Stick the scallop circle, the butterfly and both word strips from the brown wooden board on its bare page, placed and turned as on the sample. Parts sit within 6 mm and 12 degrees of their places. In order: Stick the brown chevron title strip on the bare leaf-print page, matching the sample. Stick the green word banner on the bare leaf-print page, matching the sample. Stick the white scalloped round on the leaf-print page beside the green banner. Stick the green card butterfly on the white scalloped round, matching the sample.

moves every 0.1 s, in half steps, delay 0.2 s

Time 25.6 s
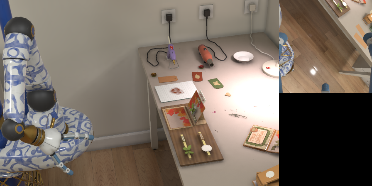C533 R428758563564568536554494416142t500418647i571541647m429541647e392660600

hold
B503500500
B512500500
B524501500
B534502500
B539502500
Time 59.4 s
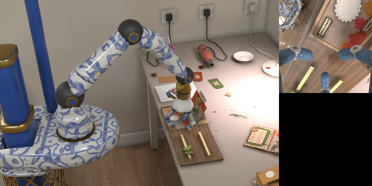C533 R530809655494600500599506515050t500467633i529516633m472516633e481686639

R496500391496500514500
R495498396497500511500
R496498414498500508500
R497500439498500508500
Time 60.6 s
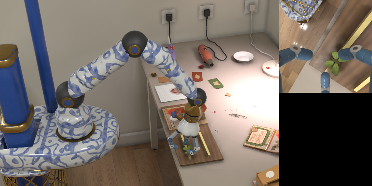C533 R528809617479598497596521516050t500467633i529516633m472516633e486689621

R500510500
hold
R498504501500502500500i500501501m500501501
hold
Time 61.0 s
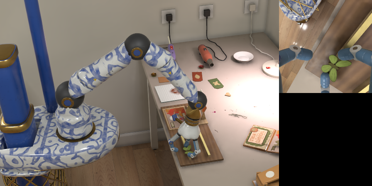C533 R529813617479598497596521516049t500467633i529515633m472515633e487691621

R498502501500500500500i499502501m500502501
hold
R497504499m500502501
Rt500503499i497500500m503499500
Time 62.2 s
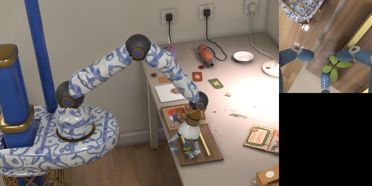C533 R529813617477597496596524515045t500470633i526515632m474515632e488692622

R499494498
R500492500m501499500
R500494500
Rt500500499
Ri499499500
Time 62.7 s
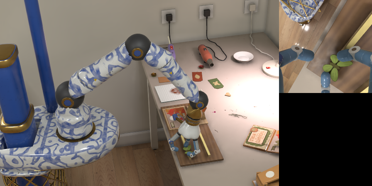C533 R529812617477597496596524515044t500470633i526515632m474515632e488692621

Rt500501500i500500501m500500501
Rt500498501i503501501m497502501
R500500500501500497500m497502501
R501498502500500493500m497502501
hold
R500500500
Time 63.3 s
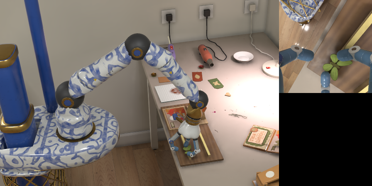C533 R529812617477597497596523515047t500469633i527515633m473515633e487691621

R500504500
R500506500
R500508500
R500508500
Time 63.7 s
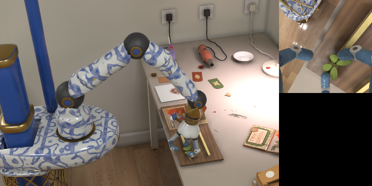C533 R529812617480598497597521515049t500468633i528516633m472516633e487690621

hold
Ri500501501
hold
Rm500501501
Rt500502499i497499500m503499500
R500504500500500504500t500501500i498499499m503499499
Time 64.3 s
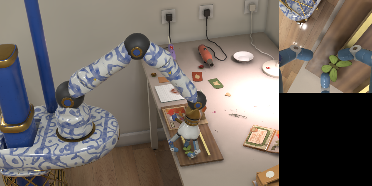C533 R529813617480598497597520515049t500468633i528516633m472516633e487691621

R500504500500500507500
Ri498500499
R498500501499500503500
hold
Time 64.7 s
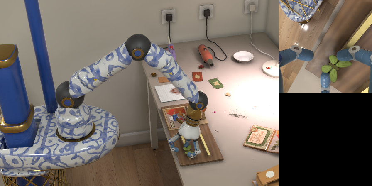C533 R529813617477597496596523515045t500469633i527514632m473515632e488692621

Rt500501499
hold
R500498500
R500494500
R500492500
R500494500
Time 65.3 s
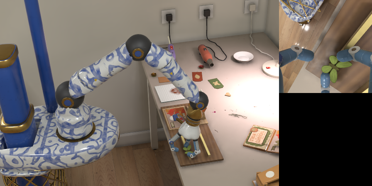C533 R529813617476597496596524515045t500470632i526515632m474515632e488692622

hold
hold
R499498498t500498502i503501502m497501502
R499496498
Rt500498501
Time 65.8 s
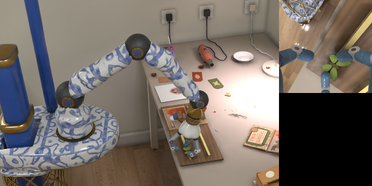C533 R529812617476597496596524515044t500470632i525515632m474515632e488692622

hold
R500504500
R500506500
R500508500
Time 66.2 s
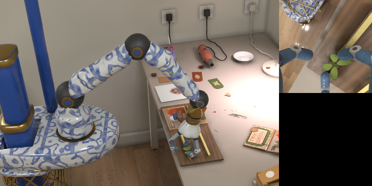C533 R529811617476597496596524515049t500468634i528516633m472516634e488691622

R500506500
R500504500m500501500
Rt500503499i498499499m502500499
Rt500502499m503500499
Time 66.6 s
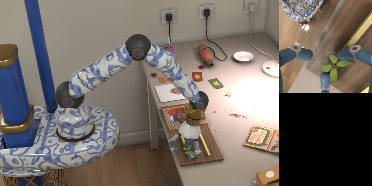C533 R529812617477597496596524515049t500467633i528515633m472515633e488692622

Rt500502499i497499499m503499499
Rt500501499
Ri498500499m502499499
hold
hold
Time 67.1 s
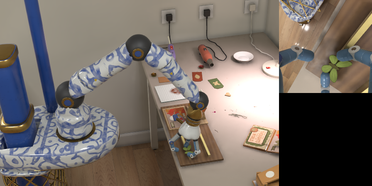C533 R529813617476597496596524515044t500470632i526514632m474514632e488692622

hold
Rt500500501i499500501m500500501
hold
Rm500501502
Ri499500501
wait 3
R500500500
R500498500
Rm501501501
R499496498m501501500
R499494498i498500500
R500494500
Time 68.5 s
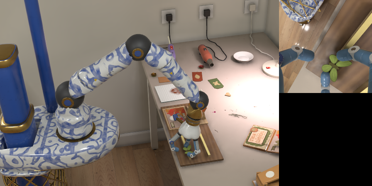C533 R529812617476597496596524515044t500470633i526515633m474515633e488692622

hold
Rm500499500
Ri499500499m500499499
Rt500499500i501501499m498500499
hold
Ri502501500
hold
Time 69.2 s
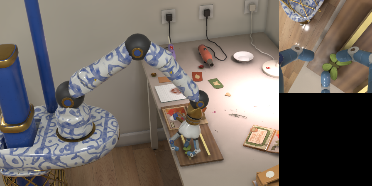C533 R529811617476597496596524515043t500470633i525515633m475515633e488692622

hold
R500504500i501500500
R500510500t500501500i498498500m502499500
Rt500499500
Rt500501500i497498499m502499499
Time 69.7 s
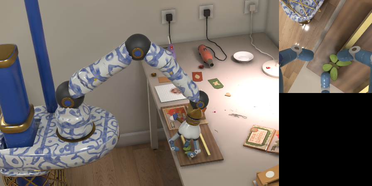C533 R529812617476597496596524515046t500469633i527516633m473515632e488692622

Rt500500499m502499499
Rt500501499
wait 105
R499498498
R499496498
hold
R500498500
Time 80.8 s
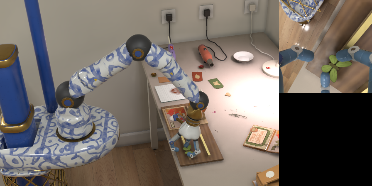C533 R529813617476597496596524515043t500470632i526514632m475514632e488692622

hold
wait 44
R500496500
R500494500
R498494501
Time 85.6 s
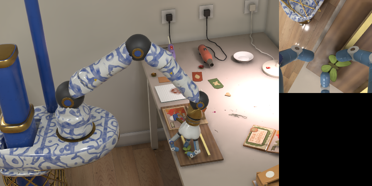C533 R529812617476597496596524515043t500470632i525514632m475514632e488692622

R498494501
R500496500
hold
hold
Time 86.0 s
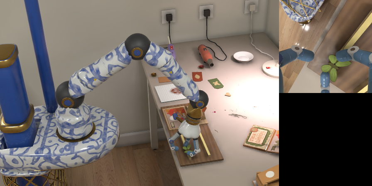C533 R529811617476597496596524515043t500470632i525514632m475514632e487691622

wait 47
R499498503
R496496521
R493492544
R490494571
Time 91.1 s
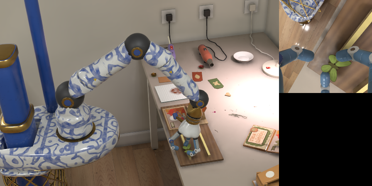C533 R529811618476597496596524515043t500470632i525514632m475514632e487691622

R488498590
R484500600
R484498602
R485498601501502502500
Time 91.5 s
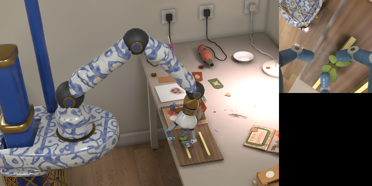C533 R526810634477597496596524515043t500470632i525514632m475514632e486690629

R487500600
R487502596
R485502592500500500500
R487502589
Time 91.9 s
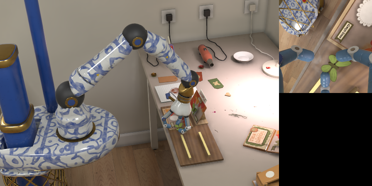C533 R523810656476597496596525514043t500470632i525514632m475514632e485690640

R487504584
R490504571
R493504551
R496502528
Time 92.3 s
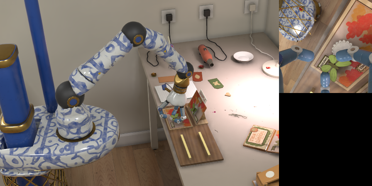C533 R519811675475597496596525514043t500470632i525514632m475514632e484692649

hold
hold
hold
hold
